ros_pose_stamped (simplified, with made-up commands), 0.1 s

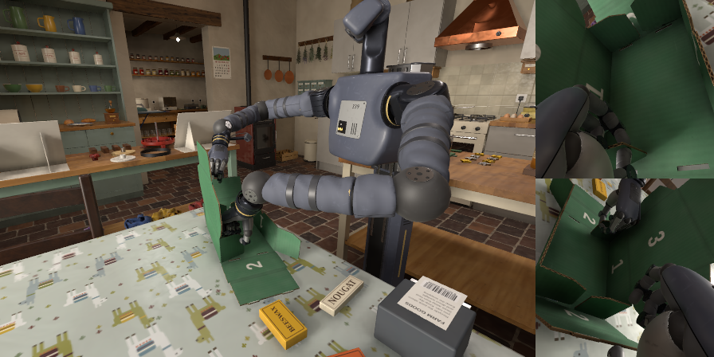R 515 -191 128, 17 13 -98, 28 94 17, 33, tips 16 14 108, 15 80 110, 6 44 74, -10 40 66, -22 39 60. L 528 88 38, -1 -1 -100, -33 94 -1, 0, tips 15 -35 107, 20 -49 107, 7 -45 60, -10 -43 54, -22 -41 51. Base. Camera 699 728 433, -35 -88 -30, -93 38 -1
right_pose: {position: {x: 0.5146, y: -0.1906, z: 0.1276}, orientation: {x: 0.150, y: 0.983, z: 0.076, w: 0.074}}
right_gripper: {position: 0.0327}
right_thumb: {thumb_x: 0.0164, thumb_y: 0.0142, thumb_z: 0.1085}
right_index: {index_x: 0.0155, index_y: 0.0801, index_z: 0.1101}
right_middle: {middle_x: 0.0062, middle_y: 0.0437, middle_z: 0.0745}
right_ring: {ring_x: -0.0098, ring_y: 0.0399, ring_z: 0.0664}
right_little: {little_x: -0.0216, little_y: 0.0393, little_z: 0.0600}
left_pose: {position: {x: 0.5277, y: 0.0876, z: 0.0381}, orientation: {x: 0.170, y: -0.985, z: 0.007, w: 0.005}}
left_gripper: {position: 0.0000}
left_thumb: {thumb_x: 0.0151, thumb_y: -0.0353, thumb_z: 0.1066}
left_index: {index_x: 0.0195, index_y: -0.0490, index_z: 0.1071}
left_middle: {middle_x: 0.0068, middle_y: -0.0453, middle_z: 0.0602}
left_ring: {ring_x: -0.0101, ring_y: -0.0433, ring_z: 0.0540}
left_little: {little_x: -0.0220, little_y: -0.0414, little_z: 0.0506}
base: {forward: 0.0000, left: 0.0000, turn_left: 0.000}

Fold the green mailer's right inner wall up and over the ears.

right_pose: {position: {x: 0.5202, y: -0.2238, z: 0.1057}, orientation: {x: 0.211, y: 0.969, z: 0.066, w: 0.111}}
right_gripper: {position: 0.0336}
right_thumb: {thumb_x: 0.0154, thumb_y: 0.0132, thumb_z: 0.1094}
right_index: {index_x: 0.0150, index_y: 0.0798, index_z: 0.1099}
right_middle: {middle_x: 0.0063, middle_y: 0.0437, middle_z: 0.0746}
right_ring: {ring_x: -0.0099, ring_y: 0.0400, ring_z: 0.0667}
right_little: {little_x: -0.0214, little_y: 0.0393, little_z: 0.0601}
left_pose: {position: {x: 0.5263, y: 0.0909, z: 0.0250}, orientation: {x: 0.172, y: -0.985, z: 0.005, w: 0.026}}
left_thumb: {thumb_x: 0.0191, thumb_y: -0.0506, thumb_z: 0.0976}
left_index: {index_x: 0.0224, index_y: -0.0369, index_z: 0.0975}
left_middle: {middle_x: 0.0065, middle_y: -0.0449, middle_z: 0.0630}
left_ring: {ring_x: -0.0106, ring_y: -0.0428, ring_z: 0.0557}
left_little: {little_x: -0.0211, little_y: -0.0405, little_z: 0.0516}
